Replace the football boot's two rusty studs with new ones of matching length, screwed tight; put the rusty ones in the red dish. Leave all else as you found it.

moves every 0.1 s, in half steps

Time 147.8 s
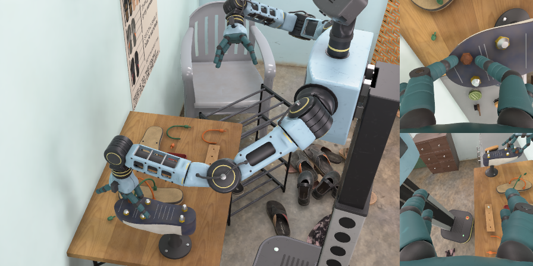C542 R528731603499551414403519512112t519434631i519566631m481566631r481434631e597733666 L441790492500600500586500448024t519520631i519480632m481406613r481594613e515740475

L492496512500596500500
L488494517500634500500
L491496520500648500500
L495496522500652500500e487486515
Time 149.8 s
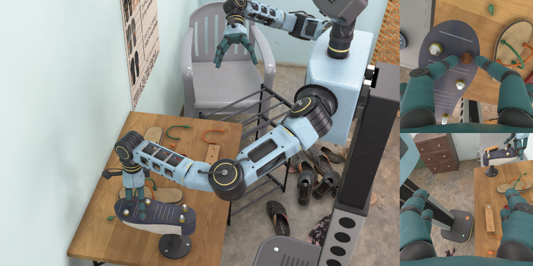C542 R528731603499551414403519512112t519434631i519566631m481566631r481434631e597733666 L448789497500600500488500599024t519520631i519480632m481406613r481594613e517732463

L497498476500654500500
L493498477501654498500
L488500479500654500500
L485500482500654500500
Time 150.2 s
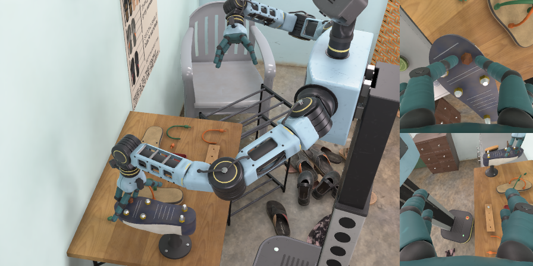C542 R528731603499551414403519512112t519434631i519566631m481566631r481434631e597733666 L446789493500600500567500574024t519520631i519480632m481406613r481595613e516729461

L483502488500646500500
L487500494500606500500
L492500497500560500500
hold
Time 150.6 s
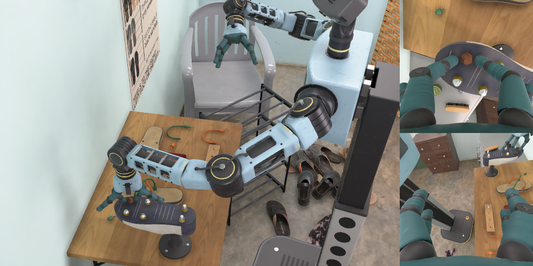C542 R528731603499551414403519512112t519434631i519566631m481566631r481434631e597733666 L444790492500600500599500517024t519520631i519480632m481406613r481594613e515728463

L502498501
hold
hold
Lt500491500i500506500
hold
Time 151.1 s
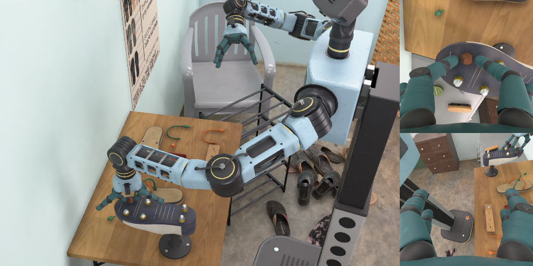C542 R528731603499551414403519512112t519434631i519566631m481566631r481434631e597733666 L444790492500600500599500515022t519519631i519481632m481406613r481594613e515728463

Lt500491499i500506499
Lt500489498i500507499
Lt499489497i500508498
hold
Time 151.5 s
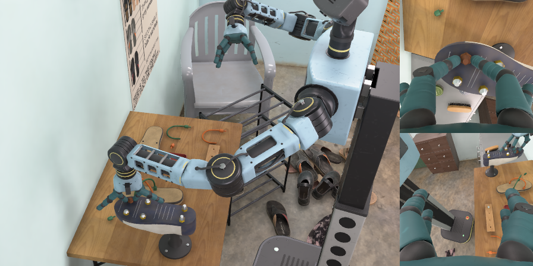C542 R528731603499551414403519512112t519434631i519566631m481566631r481434631e597733666 L444789492500600500599500515013t518513632i519484632m481406613r481594613e515728463

Li500509497
Lt500491497
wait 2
L508500501499450502500
L515500505499400502500
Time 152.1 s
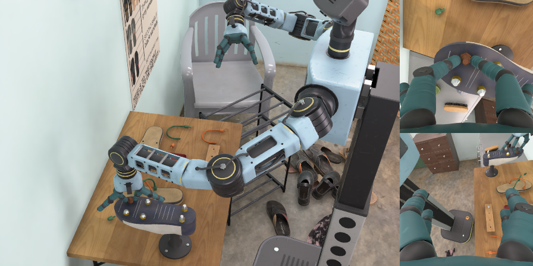C542 R528731603499551414403519512112t519434631i519566631m481566631r481434631e597733666 L445789492500600500596500527013t518513632i519484632m481406613r481594613e515728463

L520500511500360500500e510516495
L518500515500346500500
L517500518500340500500
L512500521500338500500
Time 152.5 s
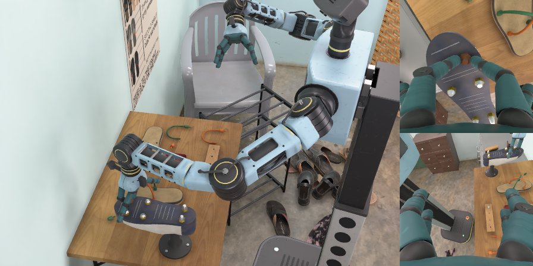C542 R528731603499551414403519512112t519434631i519566631m481566631r481434631e597733666 L447789495500600500545500589013t518513632i519484632m481406613r481594613e517730462

L507500523500336500500
L503502522500336500500
L497500522500338500500
L491500520500340500500
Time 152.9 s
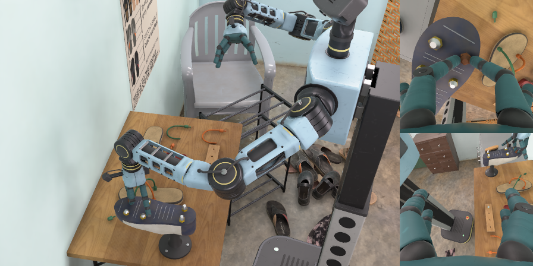C542 R528731603499551414403519512112t519434631i519566631m481566631r481434631e597733666 L447789499500600500457500590013t518512632i519484632m481406613r481595613e516732464

L488500517500340500500
L485500514500338500500
L482500509500338500500
L480502504500338500500e488512542
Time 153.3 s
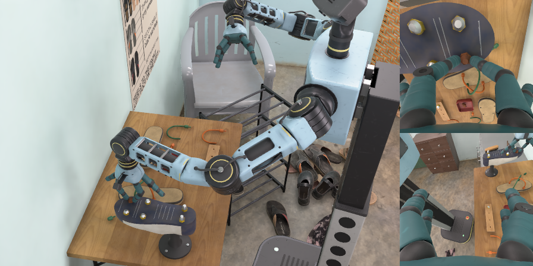C542 R528731603499551414403519512112t519434631i519566631m481566631r481434631e597733666 L444789501500600500403500523013t518512632i519484632m481406613r481595613e515734469

L480500497500338500500e488510542
L481502494500338500500e489508539
L482502490500340500500e489504534
L486502485500340500500e491504528
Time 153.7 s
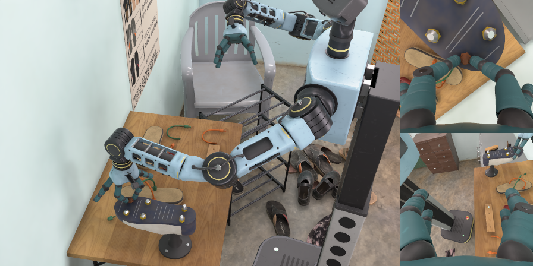C542 R528731603499551414403519512112t519434631i519566631m481566631r481434631e597733666 L440789500500600500415500447013t518513632i519484632m481406613r481595613e513735474

L489500482500340500500
L494500479500338500500
L499500477500338500500
L504502476500338500500
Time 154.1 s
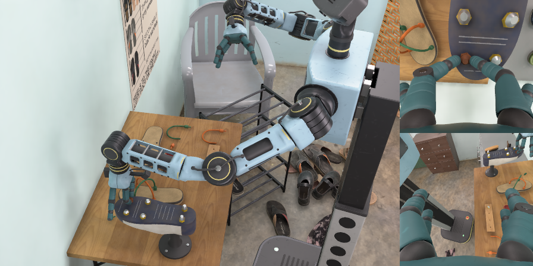C542 R528731603499551414403519512112t519434631i519566631m481566631r481434631e597733666 L438789496500600500499500400013t518512632i519484632m481406613r481595613e513736476

L509502478500340500500
L513502481500348500500
L511500487499388502500
hold
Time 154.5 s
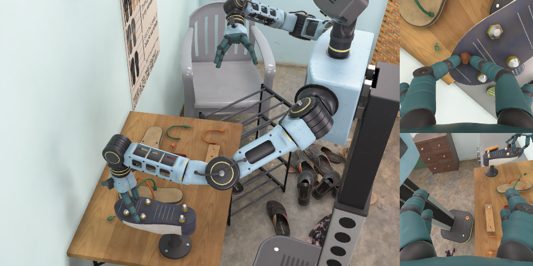C542 R528731603499551414403519512112t519434631i519566631m481566631r481434631e597733666 L440789493500600500565500424013t518512632i519484632m481406613r481594613e514738475

hold
L502502501500492500500
hold
hold
hold
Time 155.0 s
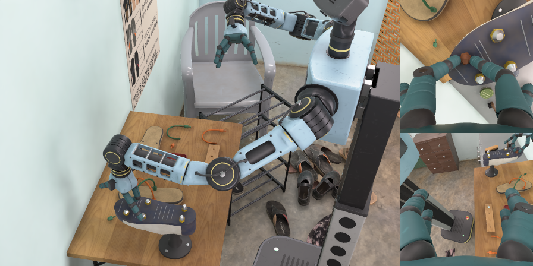C542 R528731603499551414403519512112t519434631i519566631m481566631r481434631e597733666 L440789493500600500573500432013t518512632i519484632m481406613r481594613e514738475

Lt500506499i500495500
Lt500505498
Lt500505498
Lt500505498
